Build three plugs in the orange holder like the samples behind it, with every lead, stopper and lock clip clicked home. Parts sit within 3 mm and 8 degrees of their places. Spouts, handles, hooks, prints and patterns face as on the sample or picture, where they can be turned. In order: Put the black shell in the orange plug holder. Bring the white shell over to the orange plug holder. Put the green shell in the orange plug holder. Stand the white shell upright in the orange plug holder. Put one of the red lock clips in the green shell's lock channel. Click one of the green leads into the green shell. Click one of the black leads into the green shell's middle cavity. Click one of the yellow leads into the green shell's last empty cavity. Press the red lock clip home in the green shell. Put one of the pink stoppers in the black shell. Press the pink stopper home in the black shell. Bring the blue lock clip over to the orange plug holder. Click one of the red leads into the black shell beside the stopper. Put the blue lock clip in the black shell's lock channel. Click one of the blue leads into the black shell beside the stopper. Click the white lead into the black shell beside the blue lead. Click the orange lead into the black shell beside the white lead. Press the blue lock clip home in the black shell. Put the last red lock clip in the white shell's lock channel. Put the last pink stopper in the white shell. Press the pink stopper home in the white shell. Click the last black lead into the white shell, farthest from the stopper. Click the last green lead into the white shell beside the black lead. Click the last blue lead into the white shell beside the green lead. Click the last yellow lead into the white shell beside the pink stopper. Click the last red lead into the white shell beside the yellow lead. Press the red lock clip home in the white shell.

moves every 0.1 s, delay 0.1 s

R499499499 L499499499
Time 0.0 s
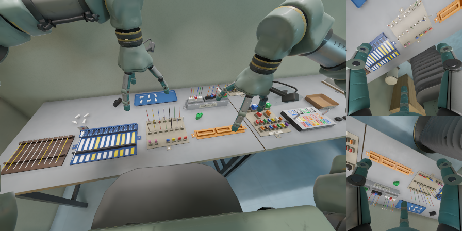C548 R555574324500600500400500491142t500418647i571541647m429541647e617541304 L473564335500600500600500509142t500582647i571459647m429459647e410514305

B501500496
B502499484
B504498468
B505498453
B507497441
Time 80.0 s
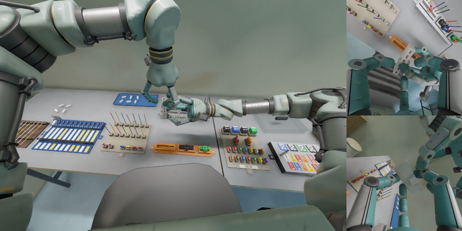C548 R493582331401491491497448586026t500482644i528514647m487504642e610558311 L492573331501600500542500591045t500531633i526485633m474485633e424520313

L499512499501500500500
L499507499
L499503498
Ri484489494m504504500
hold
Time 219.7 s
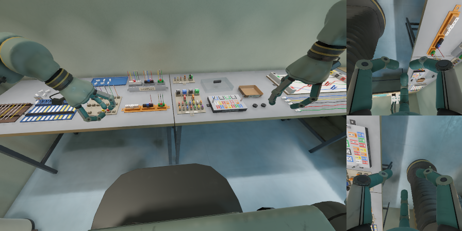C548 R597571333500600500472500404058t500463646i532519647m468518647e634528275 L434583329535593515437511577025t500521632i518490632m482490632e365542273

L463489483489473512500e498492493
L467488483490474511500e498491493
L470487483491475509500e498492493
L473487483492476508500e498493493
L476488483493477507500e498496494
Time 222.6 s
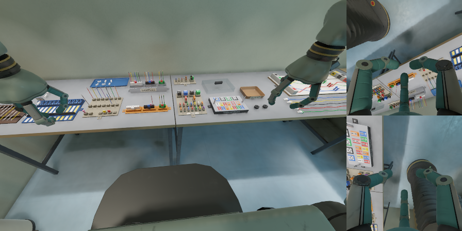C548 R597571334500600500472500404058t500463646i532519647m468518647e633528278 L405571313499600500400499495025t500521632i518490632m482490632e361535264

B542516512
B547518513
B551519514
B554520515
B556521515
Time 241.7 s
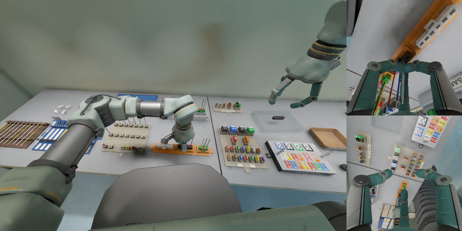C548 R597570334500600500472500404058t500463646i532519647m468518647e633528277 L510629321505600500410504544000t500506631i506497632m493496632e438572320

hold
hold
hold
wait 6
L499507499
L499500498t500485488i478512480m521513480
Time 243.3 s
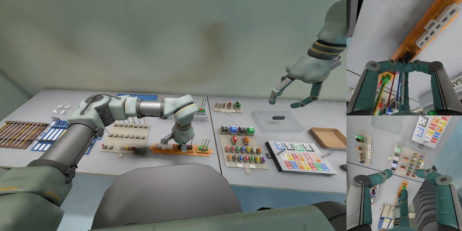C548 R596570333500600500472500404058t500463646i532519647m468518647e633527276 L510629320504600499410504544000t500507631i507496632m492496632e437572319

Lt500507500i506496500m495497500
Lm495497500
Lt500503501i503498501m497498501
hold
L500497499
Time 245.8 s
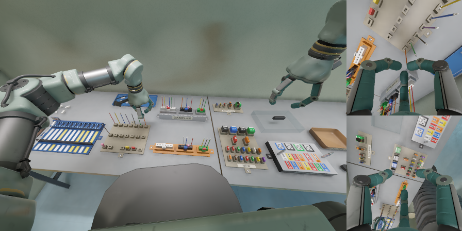C548 R597570333500600500472500404058t500463646i532519647m468518647e633528275 L460612353501600500410500544014t500515632i513493633m487492633e403553311

hold
hold
hold
L500504501
L501511502500500501500
L501522501
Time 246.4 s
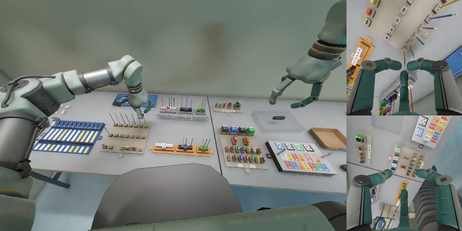C548 R597570333500600500472500404058t500463646i532519647m468518647e633528275 L460613354500600500410500544014t500515632i513493633m487492633e403553311

L500531499
L498534497
L498530497t500496500i496502499m504503499
L498522497t500495500m505503499
L499514498t500495500i495503500
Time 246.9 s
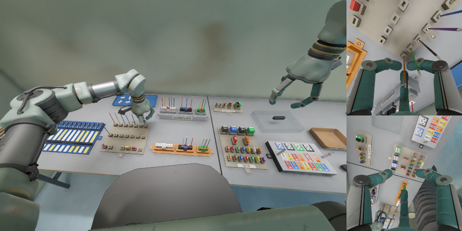C548 R597570333500600500472500404058t500463646i532519647m468518647e633528275 L460627354499600500410499544011t500513632i512493633m488493633e404561311

L500506498t500495500i496502500m504502500
Lt500496500i496502500m504502500
Lt500495500i496503500m504502500
Lt500500499i499501499m501500499
L499499499t500492493i489507490m511506490
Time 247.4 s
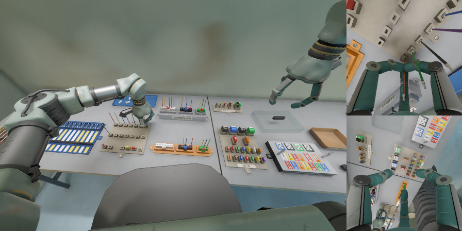C548 R597570333500600500472500404058t500463646i532519647m468518647e633528275 L460629353499600500410499544000t500507633i507496633m493496633e404564311

L499498499t500485486i480512478m520512479
L499492499t500480481i475514470m525515470
L499482499t500481484i475513472m525514472
L501467498
L504455495t500482484
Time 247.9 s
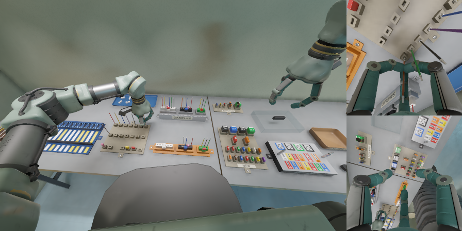C548 R597570333500600500472500404058t500463646i532519647m468518647e633528275 L460626353499600500410499544000t500506631i507497632m493496632e404562311

L513453488
L523460480
L535476471
L543489465
L547499462
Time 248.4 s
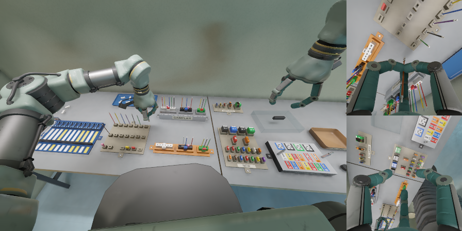C548 R597570333500600500472500404058t500463646i532519647m468518647e633528275 L470609346499600501410499544000t500505631i507497632m493496632e407552313

L548502461
L548502461e535515511
L548503461e540514511
L548507464499500499500
L547513468i474513471
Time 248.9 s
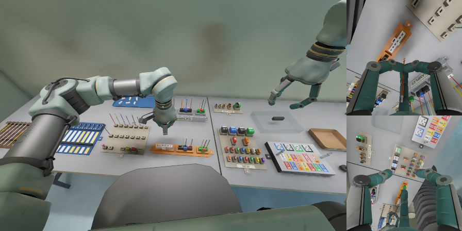C548 R596571333500600500472500404058t500463646i532519647m468518647e633528275 L495612327499600500410499544000t500505631i507497632m493496632e425558319

L539516476
L529519483
L516520490
L506516495
L500509498
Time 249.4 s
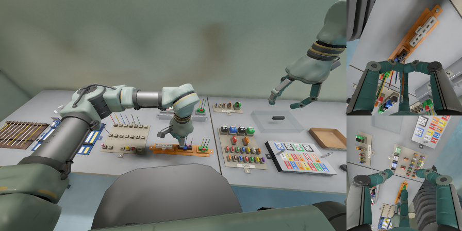C548 R596571333500600500472500404058t500463646i532519647m468518647e633528275 L507619320500600500410500544000t500505631i507497632m493496632e437564320

hold
hold
hold
L498502499500499498500
L497504500499498497500
L497506500499498497500
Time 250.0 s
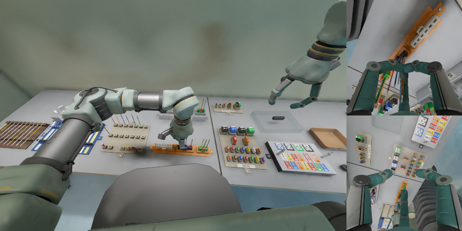C548 R596571333500600500472500404058t500463646i532519647m468518647e633528275 L507621320500600500410501543000t500505631i507497632m493496632e437566320

L498506500
L499508499
L500511498
L500513498
L499515499
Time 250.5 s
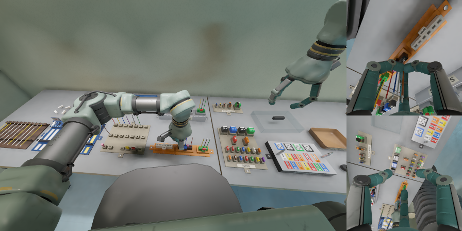C548 R596571333500600500472500404058t500463646i532519647m468518647e633528275 L507625320503600499409503542000t500505631i507497632m493496632e435570319

L499515499
L499514499
L499516499t500482483i475514472
L499518499
hold
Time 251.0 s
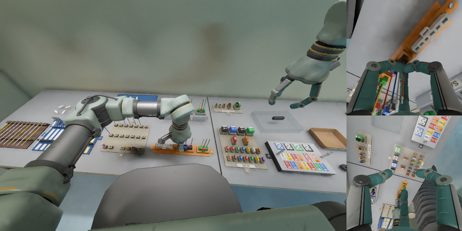C548 R596571333500600500472500404058t500463646i532519647m468518647e633528276 L507629321504600500409504542000t500506630i507496631m493496631e435573320

hold
L499517499
Lt500482486i475514475m525514475
hold
L499515499
L499509499
L499502499t500486490i480511482m520512482
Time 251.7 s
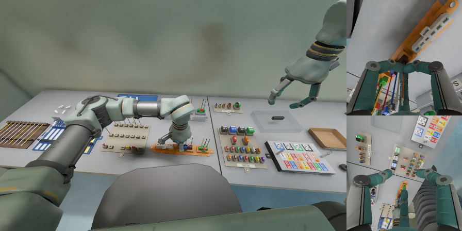C548 R597571334500600500472500404058t500463646i532519647m468518647e633528277 L507629321504600500409504542000t500506629i507496630m493496630e435573320

L499501499t500495497i492504495m508505495
L499501499t500501500i500500499m500500499
Lt500502499i501499499m499499499
Lt500504500i503498500m497498500
Lt500505500i504498500m496498500
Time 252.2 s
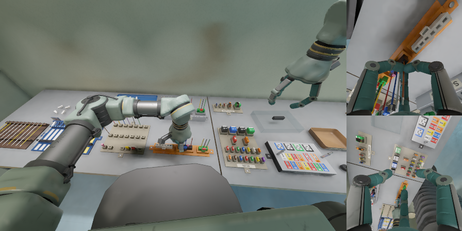C548 R596571333500600500472500404058t500463646i532519647m468518647e633528276 L507629320503600499409503542000t500507630i508496630m493496630e435572319

Lt500507502i505496502m494497502
hold
Lt500504502i503498502
Li502499501
L500498499t500505501i504498501m496497501
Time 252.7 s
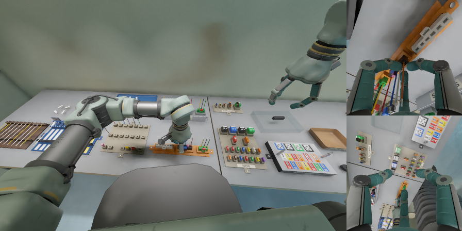C548 R596571333500600500472500404058t500463646i532519647m468518647e633528275 L507630320503600499409503542014t500515632i513492632m487493632e435573319

L506498501501500501500
L513498503501501502500
L516499504501501502500i502499500
L515499503501501502500
L509502502501501501500
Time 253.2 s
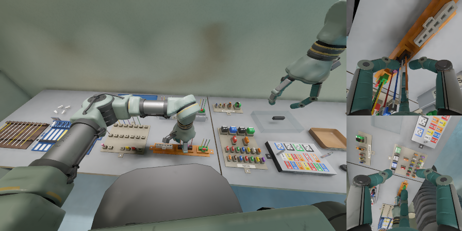C548 R596571333500600500472500404058t500463646i532519647m468518647e633528275 L511630322501600499410501543023t500520632i517490633m483490633e440571319

L504505500
L499511499
L498515499
L498518500
L498518501i502498505
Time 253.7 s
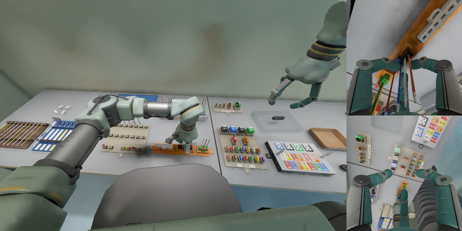C548 R596571333500600500472500404058t500463646i532519647m468518647e633528276 L513632322501600500410501544022t500520632i515492626m483490633e443573320

L498517503i503497509
Li505496512
Li506495515
Li507494516
Li508493518
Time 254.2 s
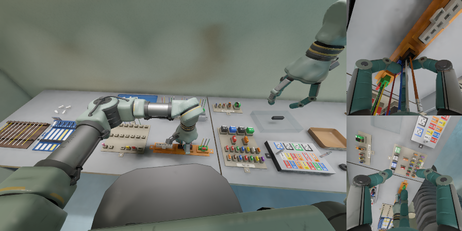C548 R596571334500600500472500404058t500463646i532519647m468518647e633528277 L514633322501600499410501544021t500520632i515493623m483490633e443574320

L497513504i509492519
L497506503i508492518
L497498503
L498492502i508492514
L498485501i508492510
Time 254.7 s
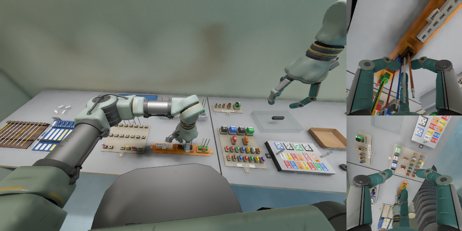C548 R596571334500600500472500404058t500463646i532519647m468518647e633528277 L513630323501600499410501544023t500520632i516491634m483490633e443572320

L499470499
L499454498i503495502
L499451497i497503494
L497460497t500499500i510497497m501501500
L491476498i503501492
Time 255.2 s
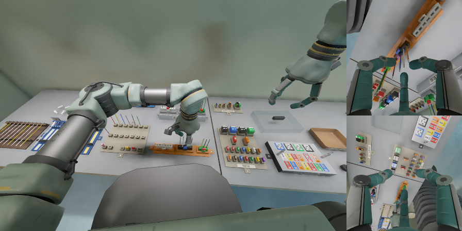C548 R596571333500600500472500404058t500463646i532519647m468518647e633528275 L513615322500600500410500543027t500520632i521486639m483490633e443562321

L482488499500501500500i497503495
L466495499500502500500i495503495
L451498498500503500500i494504498
L439499497500504500500i495503499
L434499497500504500500
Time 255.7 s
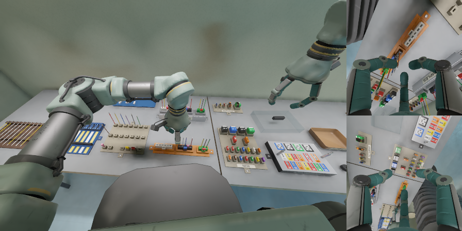C548 R596571333500600500472500404058t500463646i532519647m468518647e633528275 L497610322500600501411500546024t500519632i520489632m484491633e426557319

L433499497500505500500i499501499m502501499
L433500498500505501500t500495497i494503496m508504495e438500477
L434502498500504501500t500499499i497501499m503502498
L435507497499504501500t500495497i493504496m506504496
L441520497499504500500t500502502i501499503m495498503
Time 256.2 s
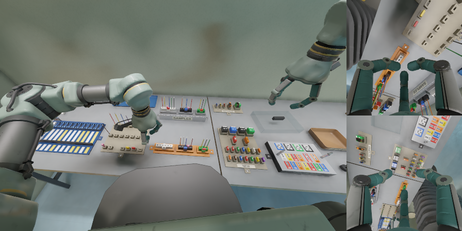C548 R597571333500600500472500404058t500463646i532519647m468518647e633528275 L470611321500600501415500552015t500516631i514491630m489493630e403557311

L448533497500503500500
L463542498500502500500
L476544499t500502501i502499501
L489536499
L495524499
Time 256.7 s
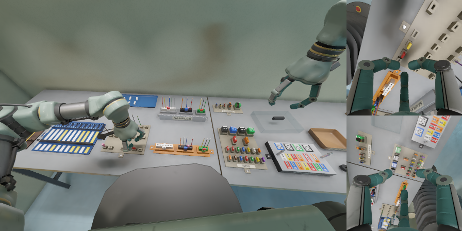C548 R597571333500600500472500404058t500463646i532519647m468518647e634528275 L451628321500600500417501555020t500518633i516491633m484491632e385565298

L498512499
hold
hold
hold
L499503498
L500508498500501500500
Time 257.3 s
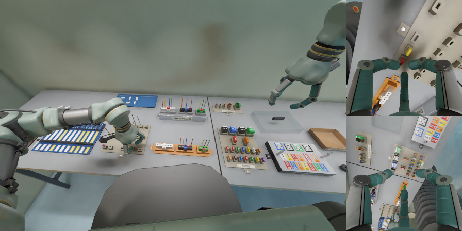C548 R597571333500600500472500404058t500463646i532519647m468518647e634528275 L450633321500600500417500555021t500519633i516491633m484491632e384569297

L499512498
L500512499t500495500i496502500m504502500
L499509500501500500500i496503500
L499506499t500495500i496503500m505502500
L499503499t500495500i496503500m505502500
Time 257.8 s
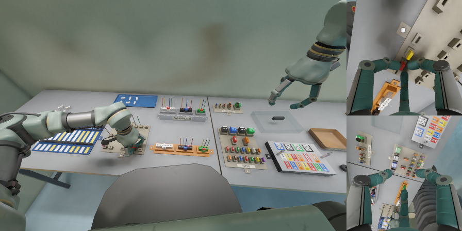C548 R597571333500600500472500404058t500463646i532519647m468518647e634528275 L451637320500600500417500556015t500515633i514492633m486492633e385572296

Lt500496500i496503500m504502500
Lt500496500i499500500m504503500
Lt500500499i498501498m502501498
Lt500498497i495503496m504502496
L500498499t500496496i492505494m506503494
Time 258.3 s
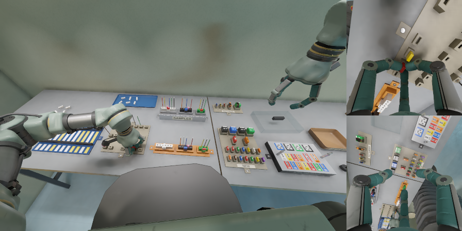C548 R597571333500600500472500404058t500463646i532519647m468518647e633528275 L450638320500600500417500556008t500511633i512493633m490495633e385572296

L500492499m506502496
L500483499
L503472499m504500498
L510465499t500497498
L525469499m503498499
